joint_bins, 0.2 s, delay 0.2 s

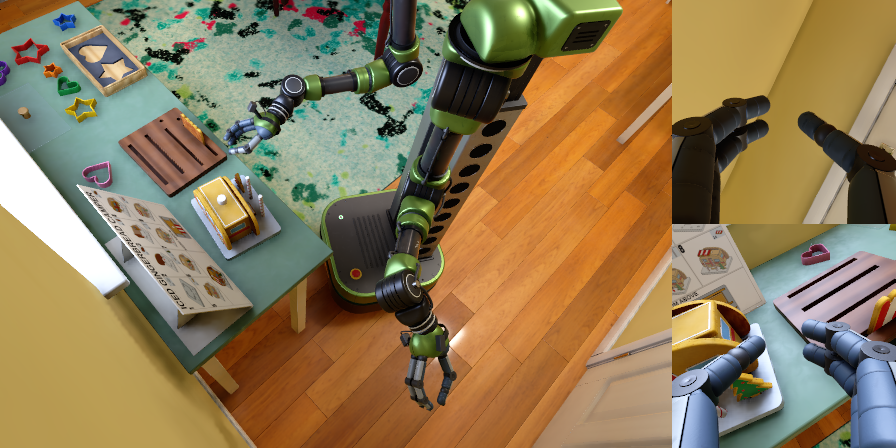R joints -5 -18 111 72 -46 37, 536 -94 888, 91 15 -39, 9 -98 -17, 31, tips 0 -25 146, 12 23 146, -12 23 147. L joints 59 -8 121 -52 -83 -29, 207 695 969, 14 92 -36, -93 0 -36, 24, tips 0 21 145, 12 -20 147, -12 -20 147. Torso joints 616. Base. Camera 493 748 1927, -17 -45 -88, -97 22 7

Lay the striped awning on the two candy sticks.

128 138 129 90 128 181 63 128 128 128 128 128 128 128 128 128 128 128 128 128 128 128 47 128 128 128 128 128 128 128 128 128 128 128 128 128
